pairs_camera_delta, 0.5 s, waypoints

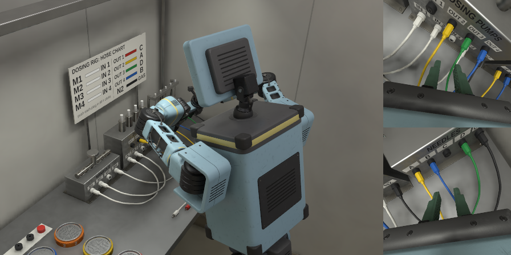R -20 -58 2204, -37 54 76, 72 -34 60, 27. L -148 40 2006, -47 62 63, 17 -64 75, 27. Base. Camera 1218, 4 -86 -51

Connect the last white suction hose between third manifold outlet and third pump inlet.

R: position x=+105 y=+57 z=-42 rotation rx=-0.8 ry=+29.6 rz=+18.9 | L: position x=+38 y=+124 z=-144 rotation rx=-8.8 ry=-29.2 rz=-16.6 | base forward=+0 left=+0 turn_left=+0.0
